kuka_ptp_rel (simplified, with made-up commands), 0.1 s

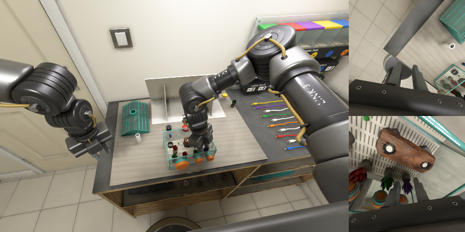R joints 98 11 -128 105 -67 13 -44, 418 -191 879, -24 -24 -94, 69 -72 1, 32. L joints 111 29 -115 132 -67 4 39, 402 200 995, 0 0 -100, 48 -88 0, 26. Torso joints 772. Base. Head -9 49. Camera 127 -12 1466, 65 -10 -75, -15 -99 0

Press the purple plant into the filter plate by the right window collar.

R: PTP_REL {A1 1.61, A2 0.42, A3 0.85, A4 1.29, A5 -0.72, A6 1.19, A7 0.52}
R: GRIP(37.2)
L: PTP_REL {A1 0.01, A2 0.03, A3 0.00, A4 0.08, A5 0.00, A6 -0.03, A7 0.04}
